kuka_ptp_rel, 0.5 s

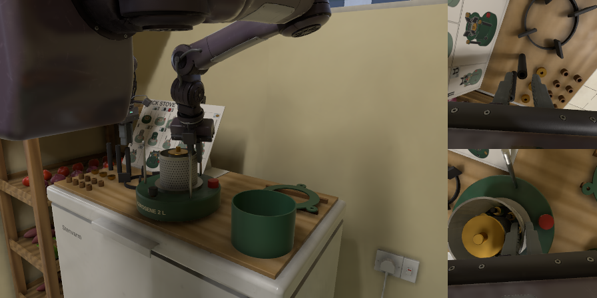R joints 95 19 -110 103 -61 -20 154, 494 0 160, 36 11 -93, 30 -95 0, 9. L joints 99 39 -124 64 -67 18 39, 586 357 148, 0 0 -100, -98 -22 0, 29. Torso joints 855. Base. Camera -220 -451 407, 86 44 -25, 46 -89 2

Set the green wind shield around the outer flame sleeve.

R: PTP_REL {A1 3.21, A2 0.71, A3 1.86, A4 2.03, A5 -2.79, A6 2.72, A7 1.90}
R: GRIP(9.7)
L: PTP_REL {A1 -0.07, A2 0.02, A3 0.00, A4 0.02, A5 0.08, A6 -0.05, A7 0.02}
